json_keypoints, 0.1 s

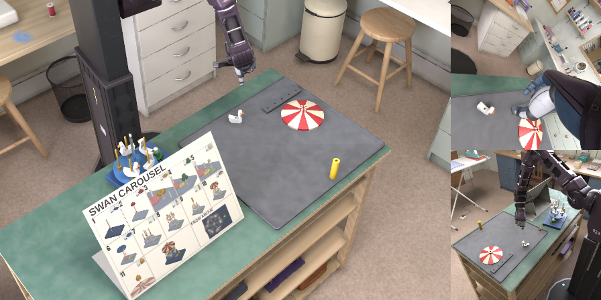R 196 -432 1002, 7 -5 -100, 62 79 0, 17, tips 13 19 104, 12 61 106, 6 36 62, -9 34 56, -18 33 50. Base. Camera -649 -1566 2197, 38 56 -74, 83 -56 0
{"arm": {"points": [187.4, -425.7, 1121.3, 184.0, -446.8, 1001.8, 207.0, -417.3, 1001.8], "thumb": [12.8, 18.6, 104.4], "index": [12.5, 60.7, 105.5], "middle": [5.5, 36.5, 62.5], "ring": [-8.6, 34.0, 55.7], "little": [-18.2, 32.7, 49.9]}, "base": [0.0, 0.0, 0.000]}

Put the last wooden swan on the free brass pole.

{"arm": {"points": [184.8, -426.0, 1089.0, 181.4, -447.2, 969.4, 204.6, -417.6, 969.4], "thumb": [12.9, 18.9, 104.4], "index": [12.4, 60.5, 105.5], "middle": [4.7, 37.0, 62.1], "ring": [-8.6, 34.2, 55.8], "little": [-17.5, 32.7, 49.1]}}
